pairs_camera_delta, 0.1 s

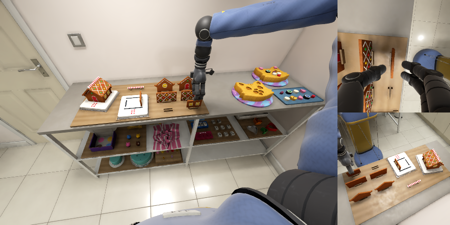R 170 -110 788, 1 74 67, 13 67 -73, 38, tips 0 -31 176, 15 30 178, -15 30 178. Base. Camera 614, 0 -70 -71

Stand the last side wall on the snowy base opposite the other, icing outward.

position x=+0 y=+2 z=+4 grip=-3 thumb thumb_x=+0 thumb_y=+2 thumb_z=+0 index index_x=+0 index_y=-3 index_z=+0 middle middle_x=+0 middle_y=-2 middle_z=+0 | base forward=+0 left=+0 turn_left=+0.0
